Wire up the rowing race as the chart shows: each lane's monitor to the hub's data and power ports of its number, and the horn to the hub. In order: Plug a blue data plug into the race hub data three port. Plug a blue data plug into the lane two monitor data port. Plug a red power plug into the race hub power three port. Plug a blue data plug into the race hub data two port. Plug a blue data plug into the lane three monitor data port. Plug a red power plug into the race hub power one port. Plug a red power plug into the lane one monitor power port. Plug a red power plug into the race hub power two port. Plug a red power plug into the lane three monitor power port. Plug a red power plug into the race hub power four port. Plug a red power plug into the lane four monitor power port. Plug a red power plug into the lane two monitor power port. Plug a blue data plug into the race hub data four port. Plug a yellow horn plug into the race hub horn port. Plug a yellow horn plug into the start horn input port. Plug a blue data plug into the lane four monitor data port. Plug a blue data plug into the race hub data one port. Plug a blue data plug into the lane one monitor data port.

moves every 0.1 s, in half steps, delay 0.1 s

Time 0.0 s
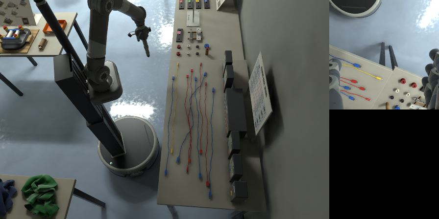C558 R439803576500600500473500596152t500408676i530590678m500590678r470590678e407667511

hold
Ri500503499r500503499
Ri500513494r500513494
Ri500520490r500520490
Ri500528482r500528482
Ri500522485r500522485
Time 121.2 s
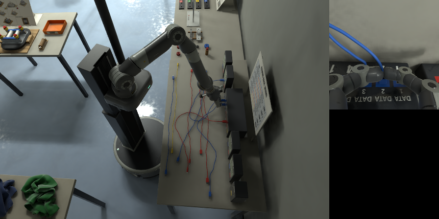C558 R574865483547588503504494600000t500487655i530614665m500507658r470613666e498719504

R522506505i500492505r500493505
R517506503i500492505r500496502
R517506503i500492505r500496502
R517506503i500492505r500499500
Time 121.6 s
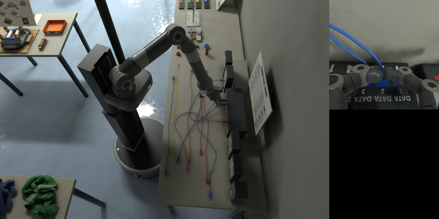C558 R574865483547588504504494600000t500487655i530605671m500507658r470606672e497719505

Rt500515492i500494503m500475483r500496502
Rt500513494m500478486r500496502
Rt500512495i500500499m500480488r500497502
R514506502t500507497i500510494m500487493r500506496
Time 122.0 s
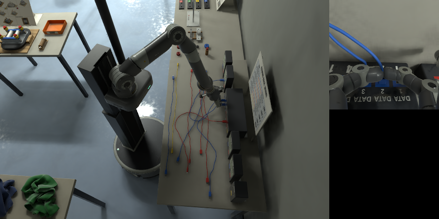C558 R574865483547588504503494600000t500487655i530598675m500507658r470602673e497719504

R512506503t500501501i500519489m500499499r500516490
R510504502t500497502i500521487m500506501r500520486
R504496503i500516489m500507501
R492476502t500497502i500510492m500506501r500507494
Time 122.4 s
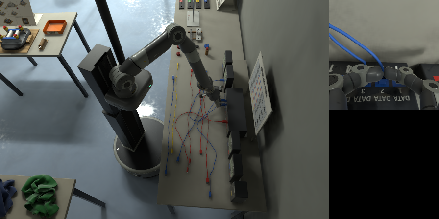C558 R574865483547588504503494600000t500486656i530614666m500510659r470615665e497719505

R476454491t500497502i500506495r500505496
R462440467t500499501m500501500
R460444444500498500500m500499500r500505496
R467468421e499470470
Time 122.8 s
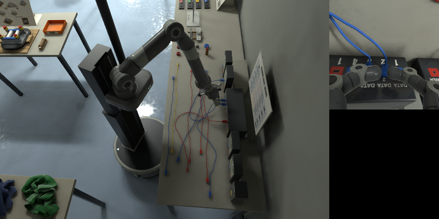C558 R568854479547588505503493600008t500483658i530624658m500515660r470623659e493707501

R475490404e516492459
R479502399e526502448
R482504396r500502498e528508447
R481502398501498502500e527510445
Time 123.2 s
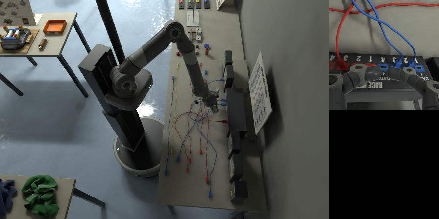C558 R563852461547588505502493600007t500484658i530624658m500514660r470623659e496706494

R481502398
R482504400r500503497
R481504398
R481504398502500499500e522518434
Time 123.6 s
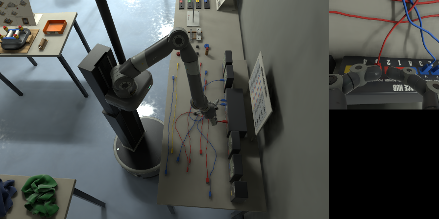C558 R558852435546588506501493600007t500484658i530623658m500514660r470623659e503709477

R484504399502498499500e520520435
R484502399e516518435
R481502398
R482504400
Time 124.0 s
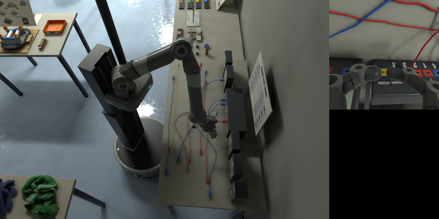C558 R554853415547588507500492600007t500484658i530623658m500514660r470622659e506712466

R481504398
R481504398
R484502399499498498500e503526432
R482502400e502532433
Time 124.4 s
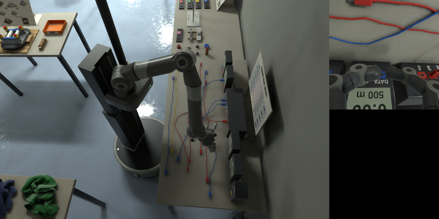C558 R550854390547588507500492600007t500484658i530623658m500514660r470622659e507718445

R482502400500500500500
R481504398
R481504398500500500500
R482504400
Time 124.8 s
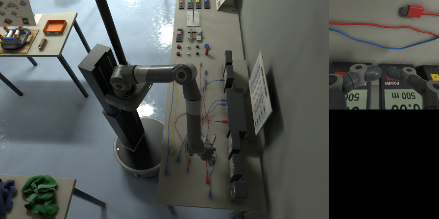C558 R546855370547588508499492600007t500484658i530623658m500514660r470622659e506723433

R482502400
R482502400e479538432
R481502398499498498500e477546431
R484504399e469542429
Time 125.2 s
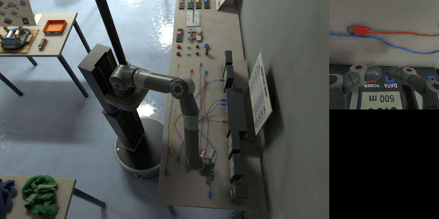C558 R541856345546588508498491600007t500484658i530623658m500514660r470622659e500733413

R485510403e465546430
R492520413
R500528429
R508532452
